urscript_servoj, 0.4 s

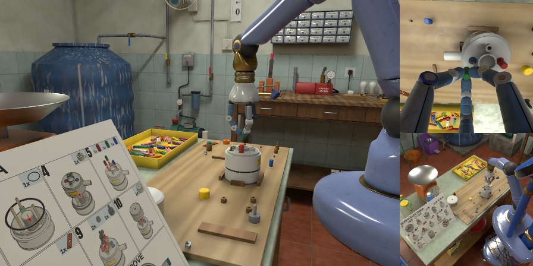R joints -41 21 -45 109 16 57 -92, 468 20 152, -2 -2 -100, 17 98 -2, 8, tips 0 -12 145, 11 6 145, -10 5 145. Torso joints 489. Base. Camera 18 804 371, 60 -76 -25, -78 -62 1
servoj([-0.7126, 0.3725, -0.7868, 1.9105, 0.2869, 0.9966, -1.5997])
rq_move(241)
set_thumb([0.000, -0.012, 0.145])
set_index([0.011, 0.006, 0.145])
set_middle([-0.010, 0.005, 0.145])
set_torso([0.489])
set_base([0.000, 0.000, 0.0000])

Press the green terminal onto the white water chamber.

servoj([-0.8035, 0.4001, -0.7343, 1.8663, 0.2887, 1.0147, -1.4488])
rq_move(255)
set_thumb([0.000, -0.003, 0.141])
set_index([0.000, 0.000, 0.139])
set_middle([0.002, -0.001, 0.138])
